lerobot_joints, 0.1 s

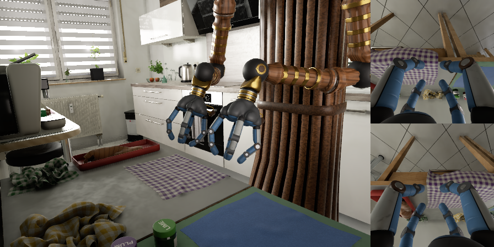R joints -61 -32 24 126 -6 -76 -1, 452 -154 824, 46 -1 -89, 63 70 32, 60, tips 0 -40 179, 40 0 179, 0 40 179, -40 0 179. L joints -16 -24 -11 123 -16 -75 -20, 453 96 824, 46 -1 -89, -62 71 -33, 61, tips 0 40 179, 40 0 179, 0 -40 179, -40 0 179. Torso joints 494. Base. Camera 1007 630 1100, -58 -79 -22, -80 60 -5
{"right_j1.pos": -61.1, "right_j2.pos": -31.6, "right_j3.pos": 24.1, "right_j4.pos": 125.8, "right_j5.pos": -6.3, "right_j6.pos": -75.7, "right_j7.pos": -1.5, "right_grip.pos": 31, "right_thumb_x.pos": 0.0, "right_thumb_y.pos": -40.2, "right_thumb_z.pos": 178.7, "right_index_x.pos": 39.9, "right_index_y.pos": 0.1, "right_index_z.pos": 179.3, "right_middle_x.pos": 0.2, "right_middle_y.pos": 39.9, "right_middle_z.pos": 179.1, "right_ring_x.pos": -39.7, "right_ring_y.pos": -0.2, "right_ring_z.pos": 179.3, "left_j1.pos": -16.0, "left_j2.pos": -23.6, "left_j3.pos": -10.9, "left_j4.pos": 123.3, "left_j5.pos": -16.1, "left_j6.pos": -74.9, "left_j7.pos": -19.6, "left_grip.pos": 31, "left_thumb_x.pos": 0.0, "left_thumb_y.pos": 40.3, "left_thumb_z.pos": 178.6, "left_index_x.pos": 40.0, "left_index_y.pos": 0.1, "left_index_z.pos": 178.9, "left_middle_x.pos": 0.3, "left_middle_y.pos": -40.1, "left_middle_z.pos": 178.6, "left_ring_x.pos": -40.0, "left_ring_y.pos": 0.0, "left_ring_z.pos": 178.7, "t1.pos": 493.5, "forward.pos": 0.0, "left.pos": 0.0, "turn_left.pos": 0.0}

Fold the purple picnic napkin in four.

{"right_j1.pos": -61.0, "right_j2.pos": -32.0, "right_j3.pos": 23.6, "right_j4.pos": 125.9, "right_j5.pos": -6.8, "right_j6.pos": -74.9, "right_j7.pos": -1.0, "right_grip.pos": 31, "right_thumb_x.pos": 0.0, "right_thumb_y.pos": -40.1, "right_thumb_z.pos": 179.1, "right_index_x.pos": 40.0, "right_index_y.pos": 0.1, "right_index_z.pos": 179.3, "right_middle_x.pos": 0.2, "right_middle_y.pos": 40.6, "right_middle_z.pos": 179.8, "right_ring_x.pos": -39.8, "right_ring_y.pos": -0.3, "right_ring_z.pos": 179.3, "left_j1.pos": -16.2, "left_j2.pos": -23.8, "left_j3.pos": -11.2, "left_j4.pos": 123.2, "left_j5.pos": -16.9, "left_j6.pos": -74.5, "left_j7.pos": -19.2, "left_grip.pos": 31, "left_thumb_x.pos": 0.0, "left_thumb_y.pos": 40.4, "left_thumb_z.pos": 178.6, "left_index_x.pos": 40.1, "left_index_y.pos": 0.1, "left_index_z.pos": 178.8, "left_middle_x.pos": 0.3, "left_middle_y.pos": -40.2, "left_middle_z.pos": 178.6, "left_ring_x.pos": -40.1, "left_ring_y.pos": 0.0, "left_ring_z.pos": 178.6, "t1.pos": 493.5, "forward.pos": -0.1, "left.pos": -0.1, "turn_left.pos": 0.0}
